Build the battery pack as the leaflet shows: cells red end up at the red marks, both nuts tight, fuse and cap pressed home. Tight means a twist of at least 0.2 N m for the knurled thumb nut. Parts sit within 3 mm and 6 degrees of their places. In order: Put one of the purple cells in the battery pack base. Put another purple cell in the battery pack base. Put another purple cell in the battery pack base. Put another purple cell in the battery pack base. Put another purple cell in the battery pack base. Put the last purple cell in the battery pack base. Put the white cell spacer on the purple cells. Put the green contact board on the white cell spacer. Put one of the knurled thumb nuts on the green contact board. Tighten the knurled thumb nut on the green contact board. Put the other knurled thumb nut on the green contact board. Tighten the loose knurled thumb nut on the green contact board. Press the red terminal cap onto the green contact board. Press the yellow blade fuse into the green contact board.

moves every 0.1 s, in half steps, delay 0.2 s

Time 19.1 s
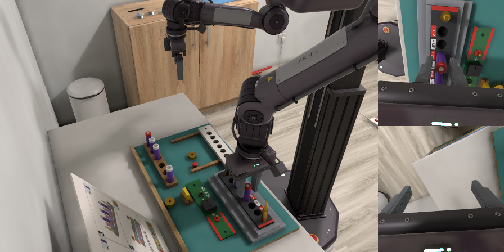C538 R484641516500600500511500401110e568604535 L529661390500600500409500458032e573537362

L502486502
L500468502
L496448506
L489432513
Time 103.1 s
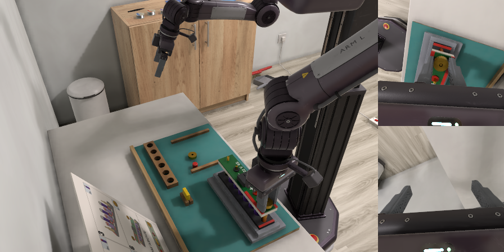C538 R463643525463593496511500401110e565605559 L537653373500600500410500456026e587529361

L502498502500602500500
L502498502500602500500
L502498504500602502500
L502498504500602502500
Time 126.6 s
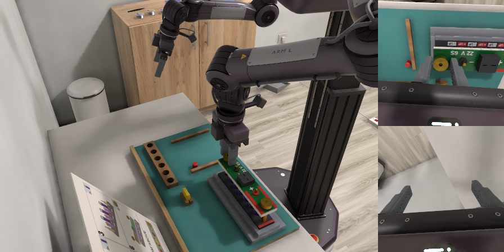C538 R463643525463593496511500401110e565605559 L519653412500600500548500412033e569554366

hold
L502500502500500500467
hold
hold
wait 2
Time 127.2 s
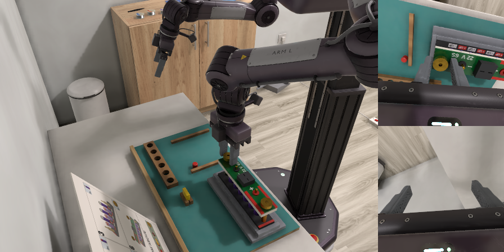C538 R463643525463593496511500401110e565605559 L519653412500600500552500415033e569554366

hold
L502498502500524500500
L502498502500566500500
L502498502500594500500
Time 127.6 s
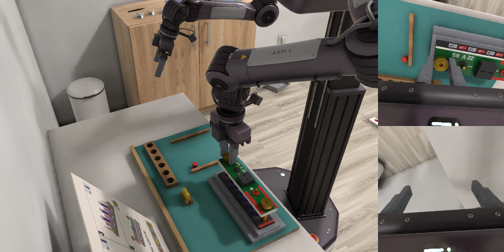C538 R463643525463593496511500401110e565605559 L519653412500600500545500411026e569554366

L502498502500600500500
L502498502500600500500
L502498502500602500500e492492499
L502498502500602500500
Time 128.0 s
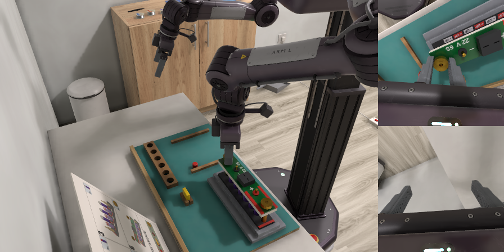C538 R463643525463593496511500401110e565605559 L519653412500600500473500404026e568553366

L502498502500602500500
L502498502500602500500
L502498502500600500500
L502498502500600500500
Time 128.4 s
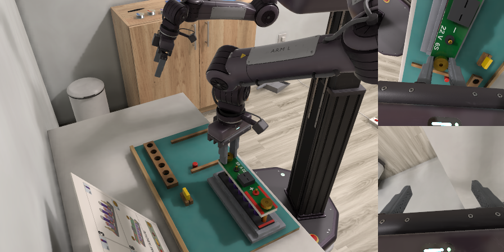C538 R463643525463593496511500401110e565605559 L519653412500600500412500452026e567552365

L502498502500602500500
L502498502500602500500
L502498502500602500500e490492501
L502498502500602500500
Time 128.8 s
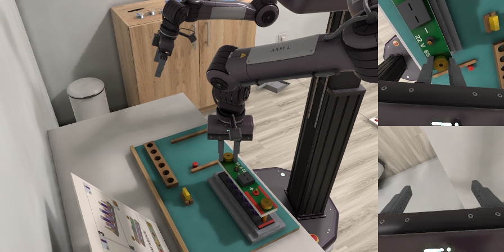C538 R463643525463593496511500401110e565605559 L518653412500600500404500527026e567551365

L502498502500602500500
L502498502500602500500
L502498502500602500500
L502498502500600500500
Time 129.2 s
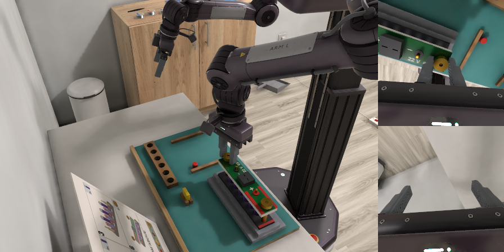C538 R463643525463593496511500401110e565604559 L518653412500600500452500588026e566550365

L502498502500602500500
L502498502500602500500
L502498502500600500500
L502498502498602500500e488494501
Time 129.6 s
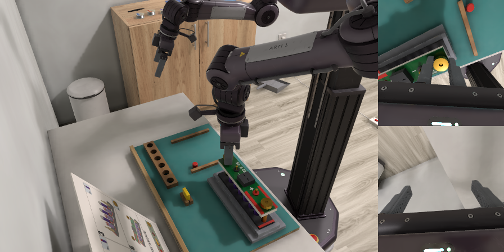C538 R463643525463593496511500401110e565604559 L518653412500600500528500596026e565549365

L502498502498602500500
L502498502500602500500
L502498502500602500500
L502498502500600500500
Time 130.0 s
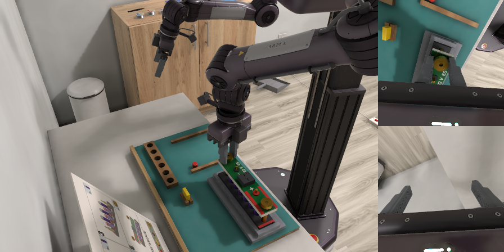C538 R463643525463593496511500401110e565605559 L518653412500600500588500548026e564548365

L502498502500600500500
L502498502500578500500
L502498502500536500500
hold
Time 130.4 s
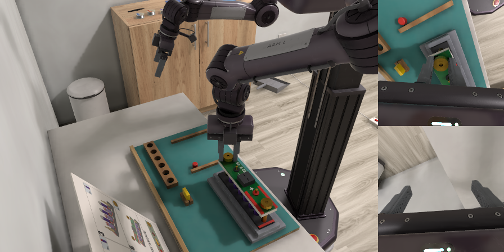C538 R463643525463593496511500401110e565605559 L519653412500600500598500480026e564547365

L502498502500502500500
hold
hold
L502498502500500500510
